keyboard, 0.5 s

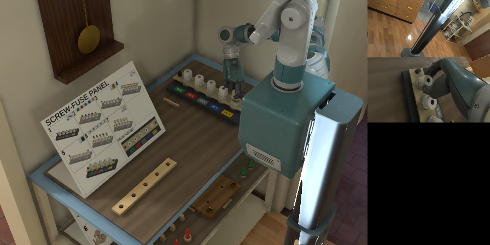R 203 1202 1501, 0 100 -1, 16 -1 -99, 27, tips 15 26 124, 24 68 125, 6 68 125, -10 43 56, -22 42 51. Base. Camera 1309, 0 67 74, 100 0 0

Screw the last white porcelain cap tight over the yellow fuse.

> a1 e22 x15
